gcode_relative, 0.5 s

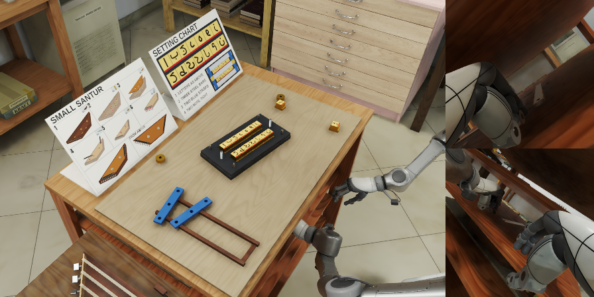R 593 -131 505, 44 27 -86, 73 46 51, 41, tips 14 23 134, 26 79 135, 7 80 135, -11 43 71. L 763 98 487, 70 0 -72, -72 0 -70, 0, tips 22 -48 87, 19 -52 135, 7 -47 81, -11 -43 72. Base. Camera 372 1021 1843, 41 -59 -70, -82 -57 0

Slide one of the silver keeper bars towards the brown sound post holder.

T2 G91 G1 X68.4 Y-16.5 Z-0.9
